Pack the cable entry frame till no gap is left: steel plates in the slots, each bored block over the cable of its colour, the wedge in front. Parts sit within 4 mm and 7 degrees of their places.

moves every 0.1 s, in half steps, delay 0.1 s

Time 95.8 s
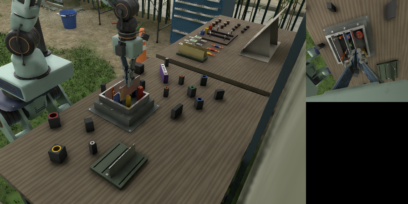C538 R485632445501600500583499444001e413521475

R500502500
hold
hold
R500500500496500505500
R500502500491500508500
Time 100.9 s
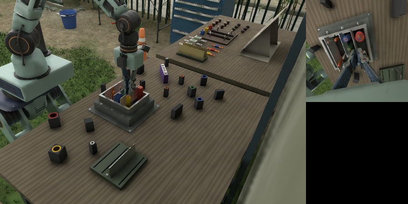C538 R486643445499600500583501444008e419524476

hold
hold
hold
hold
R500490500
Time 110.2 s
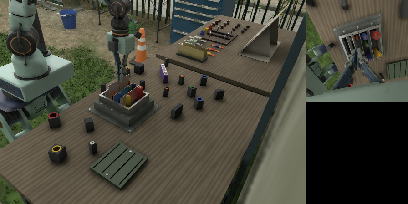C538 R476634457498600498582500443001e404518477

R498500499505498497500
hold
hold
hold
R500504500
R500508500
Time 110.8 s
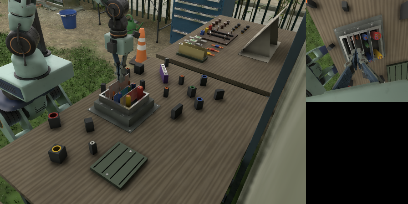C538 R476634457500600500583500444001e403518476

R500510500
R500508500
R500510500
R500510500
R500510500
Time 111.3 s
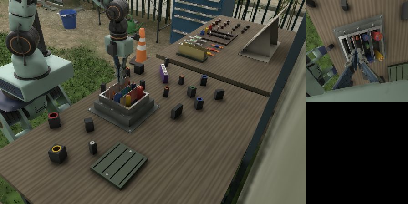C538 R476637457500600500583500444001e405519476

R500510500
R500510500
R500510500
R500510500
R500510500
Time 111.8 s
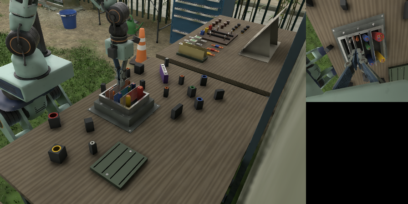C538 R476640457500600500583500444001e407519477

R500510500
R500510500
R500508500
R498508499500500500510
R498504499500500500503
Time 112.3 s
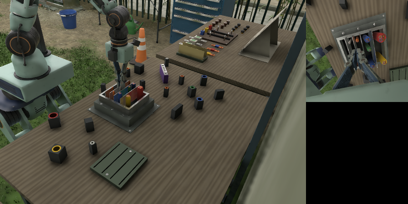C538 R476643457500600500583500444001e408520477

hold
hold
hold
hold
R500488500
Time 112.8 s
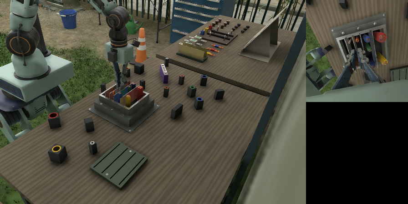C538 R476643457500600500583500444008e408520477

R500476500
R500460500
R500454497500500500527
R494462482
R490474460500502500500
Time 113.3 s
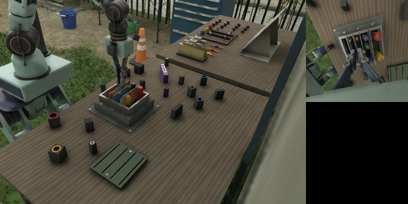C538 R476634456500600500583500444014e403518476

R484486432
R479492414502504501500
R476498401500506500500
R474500397500506500500
R473500399500506500500
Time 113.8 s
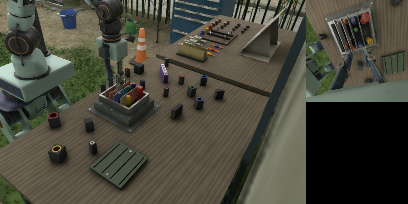C538 R471631435500600501581500441035e403518470

R473502399499506502500
R474504397497506500500e529510478
R476506398498506499500
R476512398498506499500
R476520401497506500500
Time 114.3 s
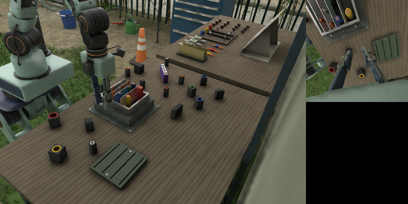C538 R464632407500600501577500437035e411521462

R478530411497506500500
R481538426498506499500
R487544447498504499500
R493544468497504500500
R498536487
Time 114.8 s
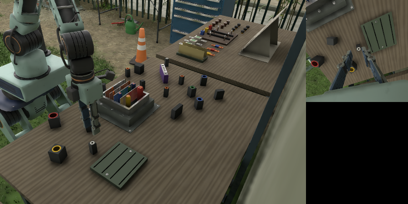C538 R459641388500600501574500433035e419527453

R500526497
R500516500
R500508500
hold
hold
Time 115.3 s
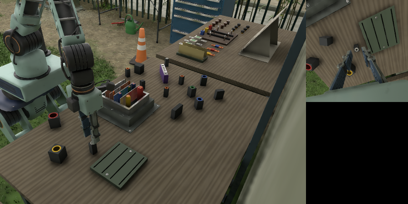C538 R459647386500600500574500432035e421529451

hold
hold
R500508500
R500518500e513508498
R500526500e517512496
R502530501
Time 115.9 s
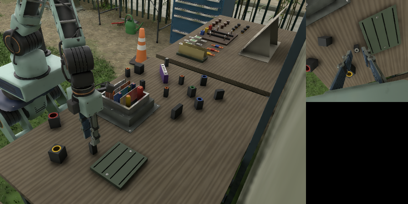C538 R458651386500600500573500432035e423530450

R500526503
R500518500500498500500
R498512499
R500506500
R500502500
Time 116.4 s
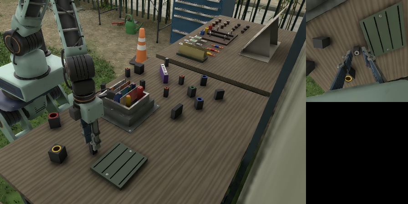C538 R458655387500600500574500433035e425532449

hold
R500500500500500500465
hold
hold
hold
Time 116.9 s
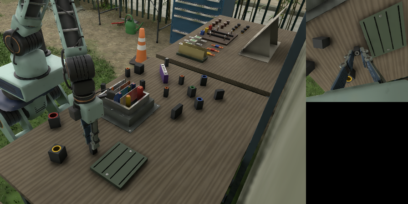C538 R458655387500600500574500433019e425532449

hold
hold
hold
hold
R500488500
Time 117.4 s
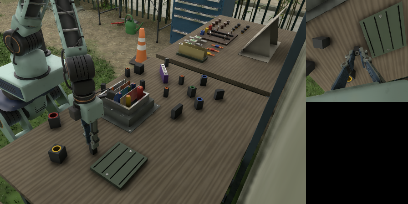C538 R458655387500600500574500433018e425532449

R500474500
R500450503
R502428507
R504410519500498500500
R507406535502496501500
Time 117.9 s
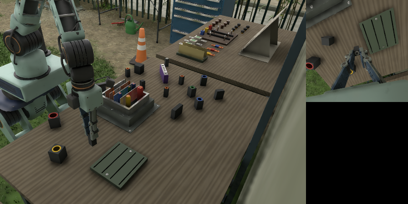C538 R459640389500600499574499433018e418526454

R514410554502496501500
R519424571502496501500
R523444587502494501500
R525462597500494500500
R529480603500494500500
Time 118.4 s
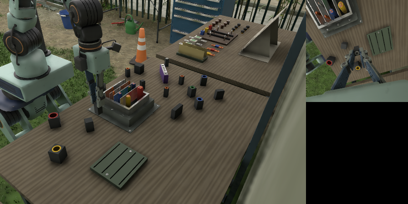C538 R464622406500600499577499436018e407520463

R529492605503494500500
R530498607503494500500
R529500605502494501500
R527502601502494501500
R525504594501494498500
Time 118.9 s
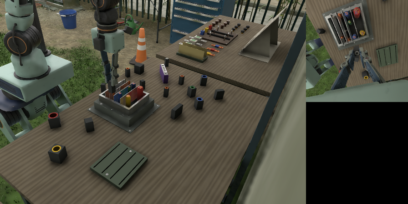C538 R472621437500600499581500441018e398516471

R521508575501496498500
R516512558501496498500
R510518535e510502513
R504520519
R502516510
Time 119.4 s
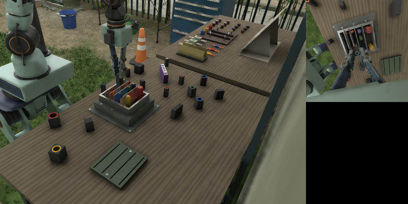C538 R476624451501600500583499444018e398516474

R500508500
hold
R501500498
hold
R500500500
hold
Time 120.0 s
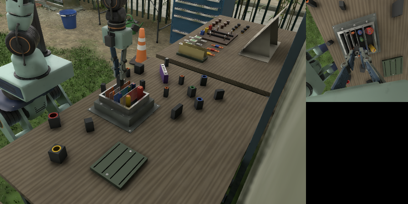C538 R476625451501600500582499443018e399517475

R500504500
R498508499
R498510499
R500510500
R500510500
R500510500
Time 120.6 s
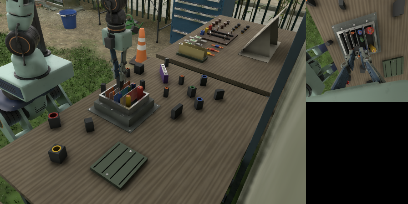C538 R476627451501600500583499444018e400517475

R500510500
R500512500
R500512500
R500510500
R500510500
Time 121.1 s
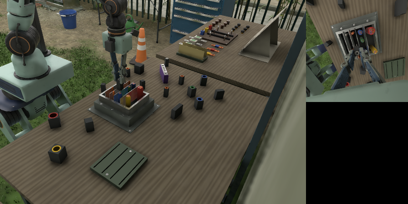C538 R476631451501600500583499444018e402517475

R500510500
R500510500
R500510500
R500510500
R500510500
